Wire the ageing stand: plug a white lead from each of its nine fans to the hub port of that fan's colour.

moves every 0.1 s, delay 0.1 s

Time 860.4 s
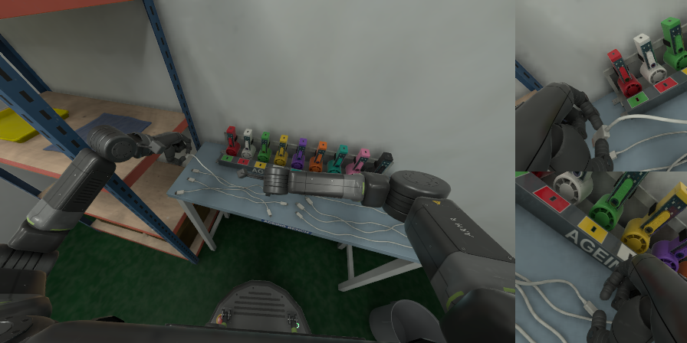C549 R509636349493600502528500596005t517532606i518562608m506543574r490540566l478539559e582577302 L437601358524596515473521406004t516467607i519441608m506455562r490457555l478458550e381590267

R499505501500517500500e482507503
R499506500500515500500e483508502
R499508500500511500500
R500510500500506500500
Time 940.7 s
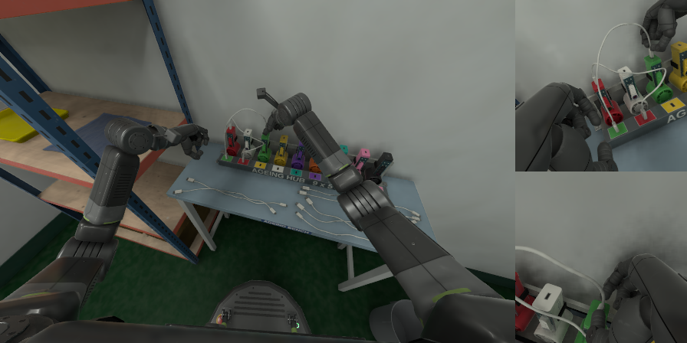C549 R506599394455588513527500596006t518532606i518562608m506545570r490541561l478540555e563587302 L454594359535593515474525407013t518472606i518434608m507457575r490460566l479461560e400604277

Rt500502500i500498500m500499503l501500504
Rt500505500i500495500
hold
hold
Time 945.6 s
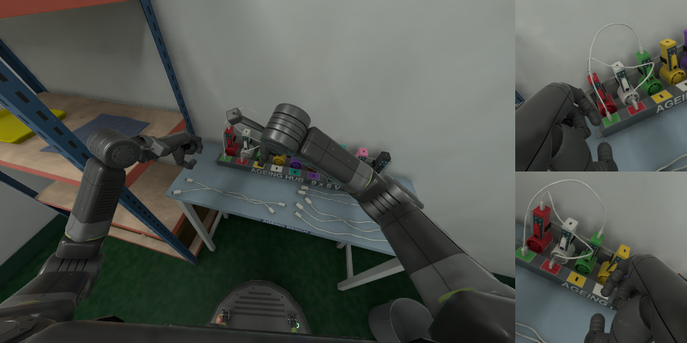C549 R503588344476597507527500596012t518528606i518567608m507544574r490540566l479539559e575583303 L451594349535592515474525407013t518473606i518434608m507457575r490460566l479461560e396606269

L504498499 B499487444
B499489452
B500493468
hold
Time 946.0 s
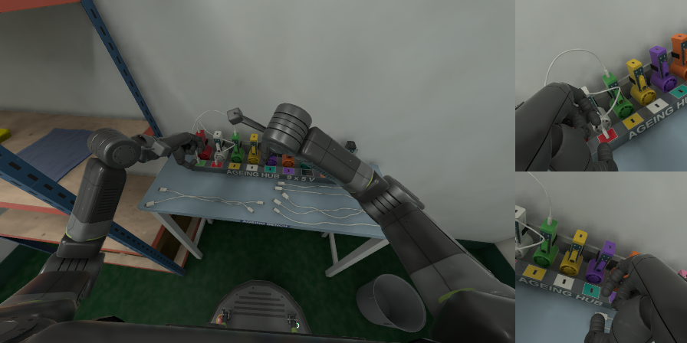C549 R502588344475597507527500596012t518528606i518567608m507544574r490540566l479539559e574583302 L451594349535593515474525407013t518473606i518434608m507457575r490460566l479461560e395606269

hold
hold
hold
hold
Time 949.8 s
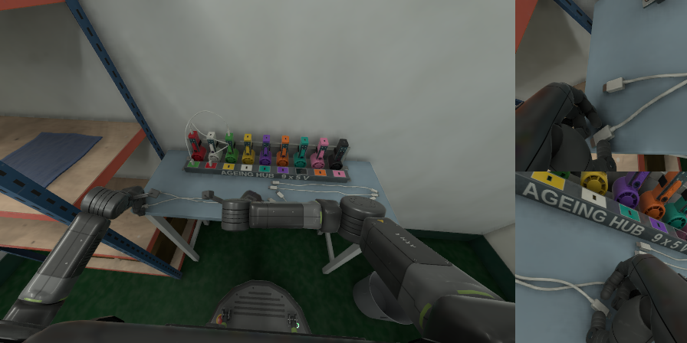C549 R488641328488599506544500590007t517531606i518563607m506543575r490540566l478539560e562595298 L392641330490599496536500407008t517469606i518436608m507457574r491460566l479461559e387607234

hold
L501501500
Rt500502501i500498501 Lt500497500i500502501
Rt499504501i500496501 Lt500495500i500504501
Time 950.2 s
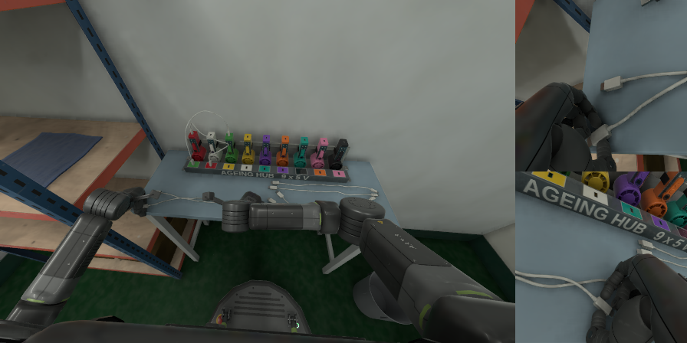C549 R487642328488599506544500590006t518532606i518562607m506543575r490540566l478539560e561596298 L392642331490599497536500407008t517469606i518437607m507457574r490460566l479461559e388608234

hold
Rt500503500i501495500 Lt500498500i500502501
Rt500500499i500497499 Lt501496497i501505497m500500499r500500499l500500499
Rt501507495i502491495m500500497r500500497l501500498 Lt501489493i502511494m500500497r500500497l500500497
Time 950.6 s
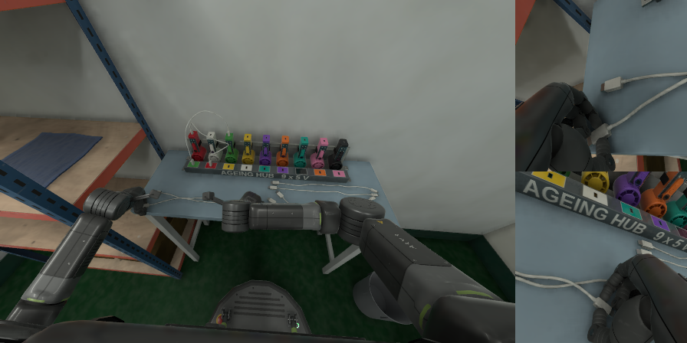C549 R487642328487599507545500590001t517535607i518559608m506543575r490540566l478539560e561596298 L392642331490599497536501407004t517466607i518439608m507457574r490460566l479461559e388608234

Rt502514492i503486491 Lt502484489i503516490l501500497
Rt502516491i503485491m500500497r500500497l501500497 L501501499t502484491m500500497r500500497
R501500500t502516492i503484491m500500497r500500497l501500497 Lt502483491i503516491m500500497r500500497l501499497
R501496500m500500497r500500497 L501498499m500500497
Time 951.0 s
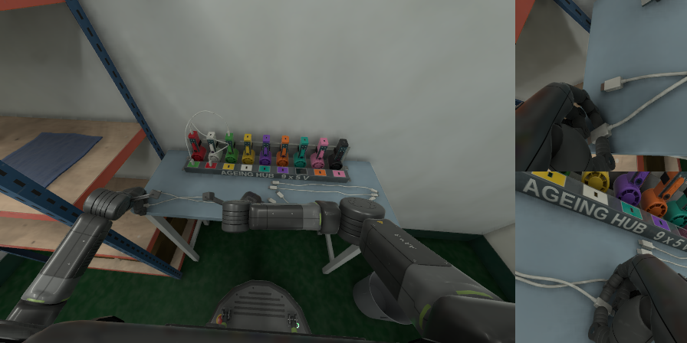C549 R488642328488599507545500590000t518537604i519557607m507543572r490540564l479539557e561596298 L392642331490599497536501407003t518465605i521439607m507457571r491460563l479461557e388608234

R501491501500498500500m500500497r500500497l500500498e501493505 L501494500m500500497r499500497
R501484501500494498500t502513494i502485491m500500497r500500497l500500498 L501487501500503501500t502483490m500500497r499500497l500500498
R503480501500489497500t502509496i502489493m500500497l500500498 L502482501500507501500
R504482500500486496500t502505498i501493495m500500497r500501497l500501498 L504482501500510501500m500500497r500499497l500500498
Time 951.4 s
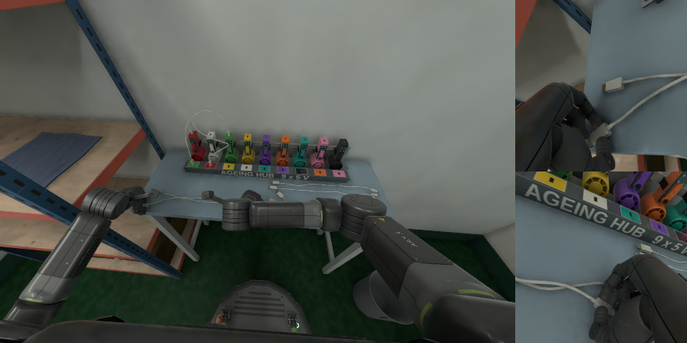C549 R488639328488599506541499591000t517537605i519557608m507543568r491540560l479539555e562593299 L392640331490599497535500406003t518466606i518439607m507457568r490460560l479460554e387607234

R504486499500484495500m500500497l500501498 L505486501500511501500
R504490499500483494500i497493495m500500497 L506488502500512501500
R505493499500482494500m500501498r499501498l500501499 L505490502500513501500m500499498r500499499l500499499
R505495499500482495500e512485505 L506493503500514501500
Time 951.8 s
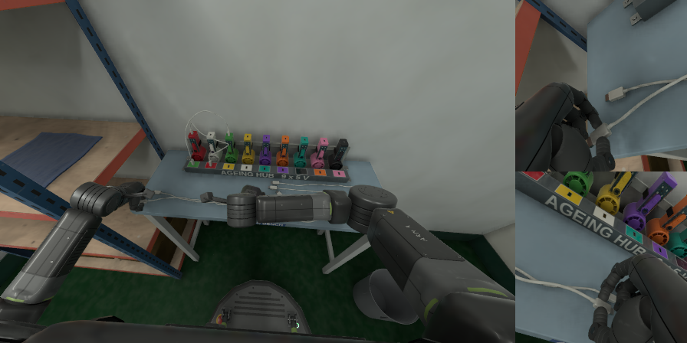C549 R489633328494600504521497598000t518536605i519557607m507544564r491541558l479540552e566588302 L393634332488599498521501402003t518466606i518439607m507457565r490459557l479460552e383603235

R504497499500482495500e512485505 L506495503500515501500
R505499499500482495500 L507498503500515501500m500499499r500499499l500499499
R504500498500482495500i501493496m500501499r500502499l500501499 L507499502500516502500
R505499498501483495500 L508499502500516502500
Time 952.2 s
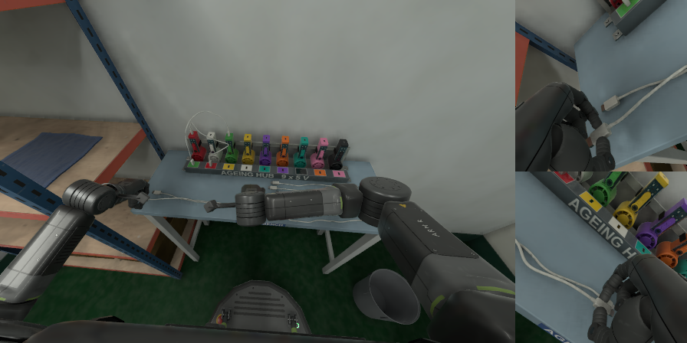C549 R491632328501600504495496600000t518536605i518557607m507544563r490541556l478541552e571583303 L395632333486599501501501400004t518466606i518439607m507455563r490458556l478459551e379598235

R504499499501484495500 L507498503500514501500
R504499499500489497500 L505499502500509500500
hold
R501499500
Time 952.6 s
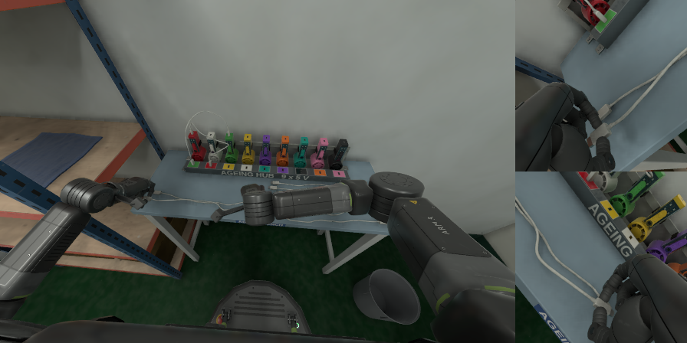C549 R492632327507600505474497597001t518536605i518557607m507545562r490543556l478542551e575579304 L398632334485599503482500402004t518466606i518439607m507455563r490458556l478458551e377595235

hold
hold
R501506500501494495500 L502506500501506504500
R501513500503487491500e494494504 L502513500502512507500
R500516500503484489500 L502517500502514508500
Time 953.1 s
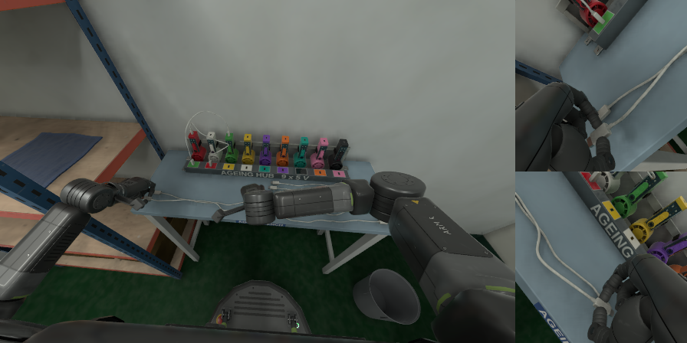C549 R493633327508599506471497596001t518536605i518557607m507545562r490543556l478542551e575579304 L398633334484599504479501402004t518466606i518439607m507455563r490458556l478458551e376595235

R500516500503484489500 L501516500502513506500
R500514500503486491500 L501514500502511505500
R501512500503488491500t501505498i501495497 L501511500502508506500t501487493i502513493
R501508499505493489500t500502499i500498499 L503506499504504510500t500495498i501505498
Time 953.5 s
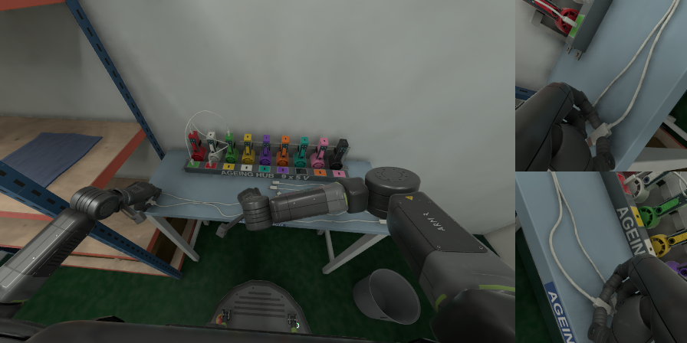C549 R493640328521597513451499587001t518536605i518557607m507545562r490543556l478542551e573577305 L398640335476597511461500408004t518466606i518439607m507455563r490458556l478458551e376593234

R500503499508498486500t500499500i500501500 L503502499506502514500t500501500i500499500
R499501498510500484500t500499500 L503501498508500517500t500502500
R499501498510500483500t500498500i500502500e465497505 L503501498508500518500i500498500
R499501498510500483500 L503501498508500518500
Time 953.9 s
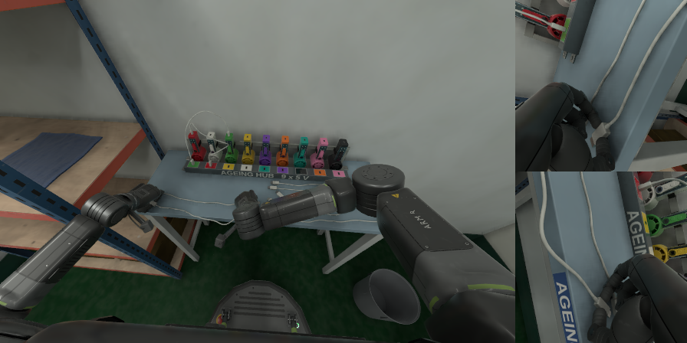C549 R493641328537590524445500584002t518535605i518558607m507545562r490543556l478542551e565577307 L398641335460590519458500409005t518466606i518439607m507455563r490458556l478458551e378597232

R499501499511500484500t500498500i500502501 L503501499508500518500
R499501499511500484500e470509497 L503501499509499518500t501501501
R500501499510501484500i499502501e474514494 L503501499508499517500
R501501499506501489500i499502501 L502501499505499511500t501501501
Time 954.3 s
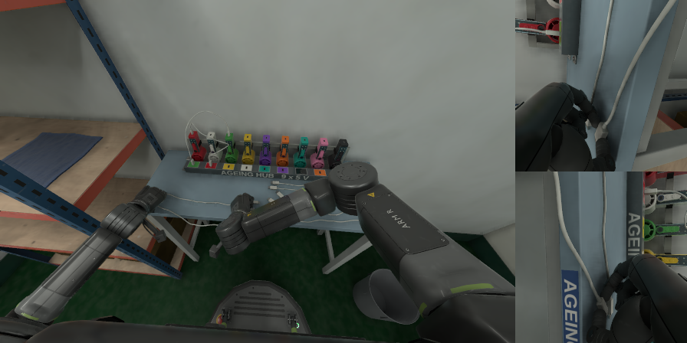C549 R493641328556574537445500583004t518533605i519559607m507545562r490543556l478542551e553577308 L398641335440575529457500409006t517467606i518438607m507455563r490458556l478458551e384604229

R501501500i499502502 L501500499502500505500t501502501
hold
Rt500501502i500499502m500498512r500497511l501497509 Lt501498501i500502501m500502512r500502510l501503509
Rt500504501i500496501 Lt500496501i500504501
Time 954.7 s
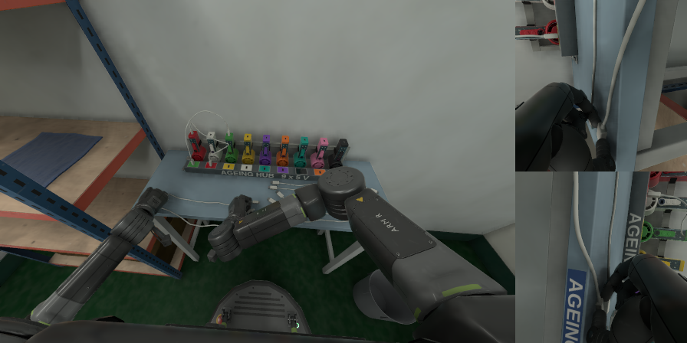C549 R493640328563567541445500584005t518532605i518560607m507545562r490543556l478542551e548579307 L398640335433567532458500409007t517468606i518437607m507455563r490458556l478458551e388607227

Rr500498509 Li500504500
Rt500504500i500495500 Lt501499499i501503499
Rt501505497i501494497m500500499r500500499l500500499 Lt502492495i502509495m500499498r500500499l500499499
Rt502512493i503489493m500500497r500500497l500500497 Lt502485491i503515491m500500497r500500497l501500497
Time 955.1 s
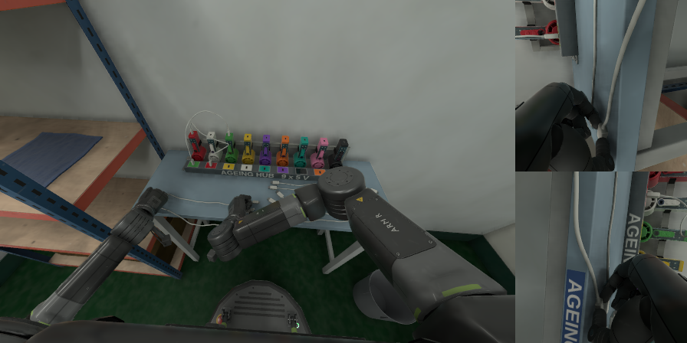C549 R493640328563567541445500584001t517534607i518557608m507543574r490540566l479539559e548579307 L398640335433567532458500409004t517466607i518439608m507457574r490460566l479461559e388607227

Rt503517489i504484489l501500497 L501501500t502483490i503516490m500500497
R502502499500500500500m500500497r500500497 Lt502482490i503517490m500500497r500500497l501500497
R501502498499500501500t502518490i501484490m500500497r500500497l501501498 L501499501499500499500m500500497r500500497
R503496500498501504500m500500497l501501498e511505498 L500493501497499495500m500500497l500500498
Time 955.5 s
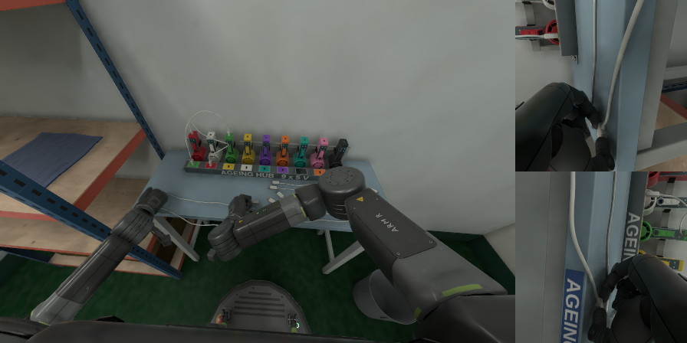C549 R493640328563566541445500584000t517535606i519557607m507543571r490540563l479539557e548579307 L398640335432566532458500409003t517465606i519439608m507457571r490460563l479461556e387607227

R504490502495501508500t503518489m500500497r500500497l500500498e521508498 L500485503496499490500m500500497r500500497l500500498
R505484503495502511500t502516490i503485491m500500497r500500497l500500498e524505499 L504471505496498486500t503484491i502516491m500500497l500500498
R505482503496504513500t502512493i502489494m500500497l500500498e522500500 L511462506496498483500t502489494i501512493m500500497r500499497l500499498
R504481503497505515500t501508495i501492496m500500497r500501497l500501498e520497500 L517457507497497482500t502492495i501509495m500500497l500499498
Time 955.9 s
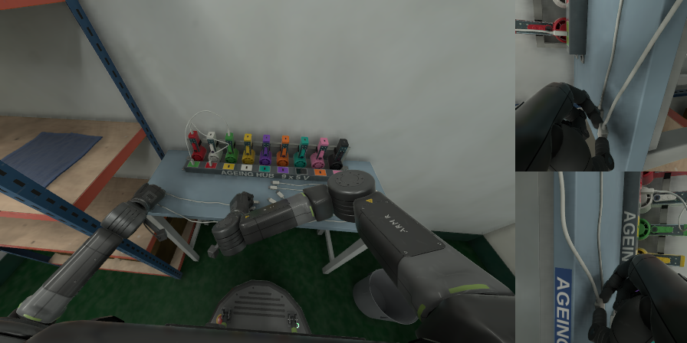C549 R494637328557574536447499584000t517535607i518557608m507543567r490540560l479540554e555581306 L399635335441576528459501409003t517465606i519440608m507456567r491460559l479461554e384603230

R504481503497506515500m500500497l500501498e519497499 L520459508497497482500t501492496m500500497r499499498
R505481504497507515500m500501498e519498499 L526465509496496482500i501508496m500499498r499499498l500499499
R505481504497507515500r500501499l500501499 L532470511497497482500l500499499
R505483505497507515500 L539481513497497483500
